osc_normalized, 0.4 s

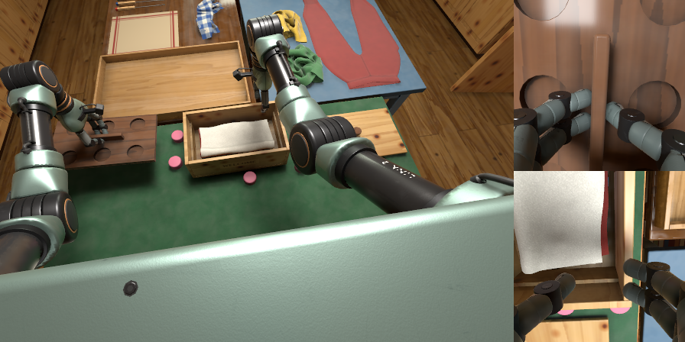R 633 -104 157, 0 0 -100, 100 1 0, 41, tips 0 -30 145, 12 29 147, -12 28 146. L 579 403 147, 2 -4 -100, -100 2 -2, 8, tips 0 13 144, 12 -13 146, -12 -13 146. Base. Camera 115 -7 769, 41 -6 -91, -15 -99 0

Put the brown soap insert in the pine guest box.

[0.000, 0.000, 0.000, 0.000, 0.000, 0.000, 0.35, 0.000, 0.000, 0.000, 0.000, 0.000, 0.000, 0.000, 0.000, 0.000, -0.005, -0.174, 0.112, -0.015, -0.012, 0.028, 1.00, 0.000, 0.000, 0.000, 0.000, 0.000, 0.000, 0.000, 0.000, 0.000, 0.000, 0.000, 0.000]
